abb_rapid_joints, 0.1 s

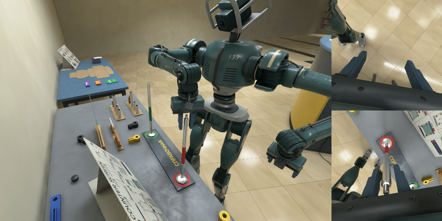R joints 99 -2 -91 69 100 -93 -163, 470 75 334, -2 -1 -100, 80 -60 -1, 30. L joints 77 86 -103 120 87 -92 25, 230 401 167, -44 7 -90, 17 99 0, 82. Torso joints 487. Base. Camera 895 388 721, -61 -60 -52, -70 71 0
T_ROB_R: MoveAbsJ [98.9,-1.8,-91.2,68.8,99.5,-92.5,-162.6], vmax, fine, tool0;
T_ROB_R: g_MoveTo 29.6;
T_ROB_L: MoveAbsJ [77.4,86.2,-103.3,120.3,87.3,-91.8,25.4], vmax, fine, tool0;
T_ROB_L: g_MoveTo 82.1;
Set_torso [487.0];
Set_base [0.0,0.0,0.0];

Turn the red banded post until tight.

T_ROB_R: MoveAbsJ [98.8,-1.9,-91.2,68.7,99.5,-92.5,-162.7], vmax, fine, tool0;
T_ROB_R: g_MoveTo 25.4;
